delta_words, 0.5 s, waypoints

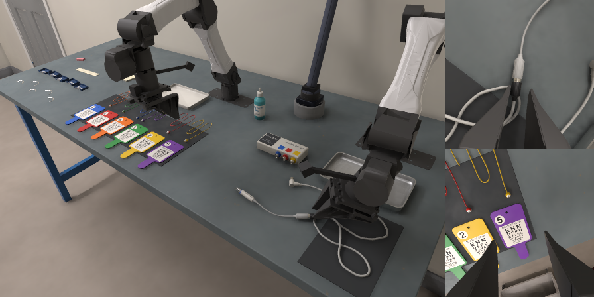R -185 463 817, 8 99 -12, 67 -14 -73, 62. L 172 561 507, -37 92 10, 20 -3 98, 24. Camera 1387, -4 59 80, 100 7 0

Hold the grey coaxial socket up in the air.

R right 71 up 7 near 74 tipnear 4 cw 10 tipright 13 close 6 L left 7 down 7 near 6 tipnear 1 tipleft 2 close 18
